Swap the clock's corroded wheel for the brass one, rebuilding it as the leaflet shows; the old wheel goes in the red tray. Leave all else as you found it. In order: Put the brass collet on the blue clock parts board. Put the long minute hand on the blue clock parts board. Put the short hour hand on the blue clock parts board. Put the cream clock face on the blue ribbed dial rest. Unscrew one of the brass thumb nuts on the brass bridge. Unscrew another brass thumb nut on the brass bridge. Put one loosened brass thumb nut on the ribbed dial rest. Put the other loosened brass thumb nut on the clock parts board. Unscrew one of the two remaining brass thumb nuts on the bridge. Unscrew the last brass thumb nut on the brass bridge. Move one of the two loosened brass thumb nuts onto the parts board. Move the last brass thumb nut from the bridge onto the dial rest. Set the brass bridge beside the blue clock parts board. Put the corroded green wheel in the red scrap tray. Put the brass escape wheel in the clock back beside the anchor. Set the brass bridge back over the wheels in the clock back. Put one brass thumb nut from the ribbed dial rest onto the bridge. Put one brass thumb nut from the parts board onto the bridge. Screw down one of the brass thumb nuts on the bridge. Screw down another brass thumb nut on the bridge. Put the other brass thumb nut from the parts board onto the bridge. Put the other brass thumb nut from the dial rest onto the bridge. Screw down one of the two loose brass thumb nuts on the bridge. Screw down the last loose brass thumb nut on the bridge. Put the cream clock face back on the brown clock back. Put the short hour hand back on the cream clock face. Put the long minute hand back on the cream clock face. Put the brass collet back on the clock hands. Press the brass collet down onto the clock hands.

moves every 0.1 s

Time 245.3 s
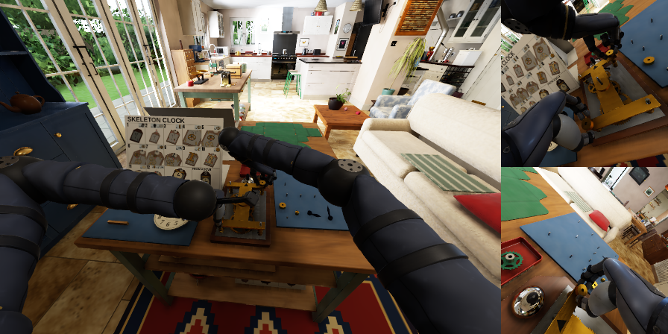C537 R511606368500600500599500512016t514531624i524563625m506561625r490543556l478542551e546558312 L477606327500600500509500400027t515474624i523432625m507432626r490460566l479461560e398552306

R498504501500499500500t500499500i500501500m500501500r500499500 L498509500t500496500
R498504501500497500500t500498500i500502500m500502500r500499500 L498509500500503500500t499496500i500505500m500505500
R498505500499494500500t500497500i500502500m500502499 L499508500499506500500t499496500i500504500m500501499
R499506499499486500500t500496500i500503500m500502499 L500508500499514500500t500495498i500502499m499504498l500500499
R500507499500476500500t500498500i500503500m500502499 L500508500500524500500t500489496i499505498m499507497r500500497l501500497
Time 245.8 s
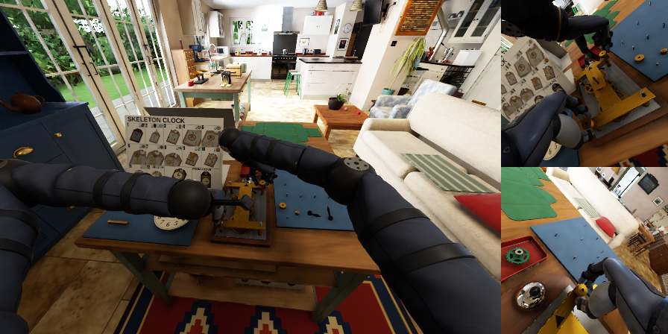C537 R511606368500600500597500523024t514527624i524567625m506566626r490542556l478542551e548557312 L477606327499600499497499400018t516471624i524437626m506437625r490460566l478461560e395552304

R501507500500463500500e537491501 L500507499500537500500t501482494i499507497m499509496e469500475
R500507500499451500500e547488499 L500507499500549500500m500508497r500500497l501499497e467488468
R501507499499450499500m500501500e548491496 L500507500500550499500i499508498r500500497l501499497e473477470
R501507498500457500500t501499500m500502500r500499502l500499501e542495495 L500507500499543499500m500509497e487473480
R501508500500462501500r500499506l501498505e536498494 L500507500499538499500t499484495r500500497l500500498e493482488
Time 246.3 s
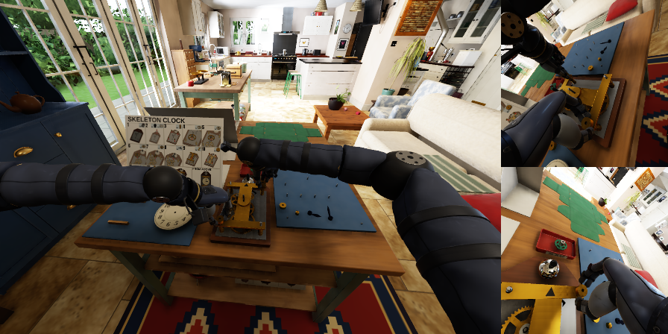C537 R511606368501600500547499588027t514526624i524568625m506568625r490541557l478541552e570553311 L477606328498600499424498435016t516469624i524438625m506438625r490460561l479460555e383545291

R501508501500464501500t501499501r500499505l500498504e533500493 L500507500500536499500e495496494
R500507500500465500500l501499506e531501492 L499507500500536499500r500499497l500500498e499504500
R500507499500465500500r500500502e528503491 L500507500500536499500e504505506
R500507500499464500500m501500500r500500502l501500503e526504491 L500507501500536499500e507509510
R500508500499461500500t500499500r500500502e524502491 L499507501500539500500r500499498l500499499e510514514
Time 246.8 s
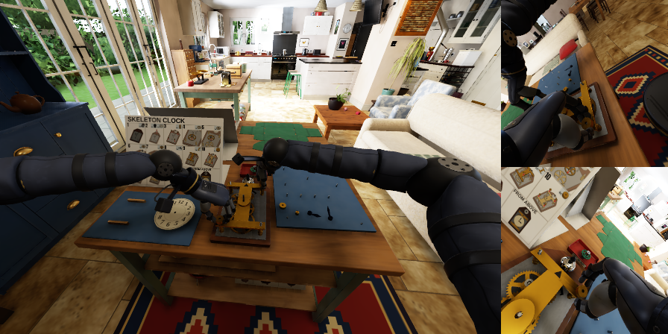C537 R511606368501600500481500598028t515525625i524568625m506569625r490541563l479540559e586554307 L477606328500600500400500496016t516469624i524438625m506438625r490459558l479460553e383546292

R500508500499458501500r500500502l500500501e521501491 L500507500500542500500e517514520
R501508501500457501500r500500502 L500507500500543500500e521511522
R501507501500458501500r500500502 L500507501500543500500r499499499l500499499e526507524
R501508501500460501500 L500507500499541500500
R501507501499460500500 L500507500499541500500
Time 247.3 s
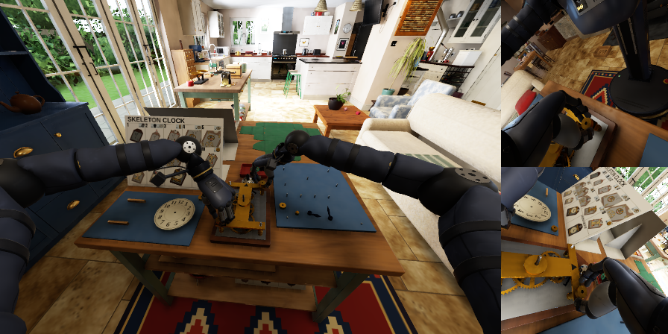C537 R511606368501600500419500558029t514524625i524568625m507569625r490541566l479540559e593558304 L477606328500600499425501566016t516469624i524438625m506438625r490458556l478459551e394551303

R500508501499458500500e483525507 L500507500500542501500
R499508500500457500500e475526509 L500507500500542501500
R500509499500456500500e466516511 L501507500500543500500e535499518
R500507500500455500500e457503513 L500507500500544500500e534497516
R499506500500464500500e460497510 L500507500500535500500
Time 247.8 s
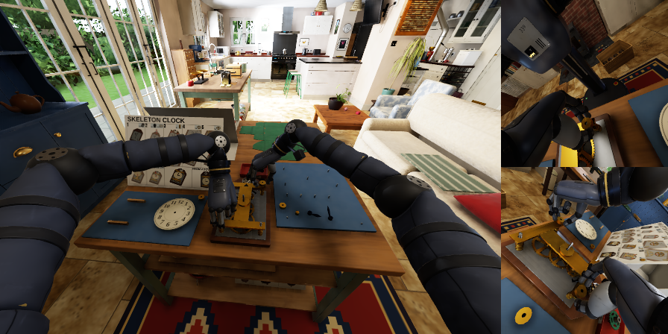C537 R511606368500600500401500483029t514524625i524568625m507569625r490541566l479540559e578566309 L477606328500600499494501600016t516469624i524438625m506438625r490458556l478458551e412552313

R500507499500482500500e479496505 L500507500500517501500
Re494498502
R501507500
hold
R500507500t501506500i500495500m500495500 Lt499492498i499504499m500504498
R501507500 Lt500501500i500501500m500501500
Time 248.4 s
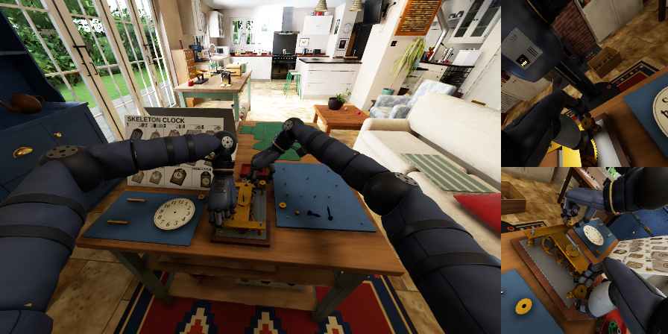C537 R511606368500600500403500474027t515526625i524567625m507568625r490541566l479540559e572565310 L477606328500600499502501600016t516469624i523438625m506437626r490458556l478458551e415552314

R502507500500502500500t500506500i500495500m500495500 L500507500501498500500t500501500i500499500m500499500
R501507500500505500500t500501500i500499500m500499500 L500507500501496500500t500502500i500497500m500497500
R500508500500511500500t501507498i499496499m499498499r500500499l500500499 L500507500500489500500t500503500i500496500m500496500
R500508500501521500500t502514495i499493497m499495497r500500497l500500497 L500507500500479500500t500503500i500496500
R500507499501531500500t502518494i499491497m499493497 L500507500500470500500m500497500r500501502l500501502
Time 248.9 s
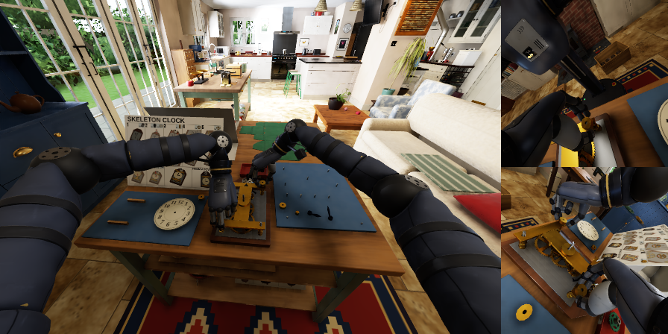C537 R512606368501600500400501492017t514531624i524563625m506562624r490541564l479540558e579566309 L477606328499600500485500599025t516473624i524433625m506433626r490458556l478458551e412552313

R500506499500539500500r500500497l501500497 L500507499500462500500i500498500r500501504l500501503e470499485
R499506499500543500500t503513496i498492498r500500497e531488489 L499507499500458500500t499501500r501503505l501503504e467497482
R499506499501543500500m500495499l501501498e524483491 L499507499501457500500r500501506l501501505e467497480
R499507499501542501500t503515496i498492498r500500497l500501498 L499507499501458499500e468497478
R499507499500542501500t504517495i499491497m500494498l500500498e507489497 L499507500501459499500r500499503l500499503e469494476
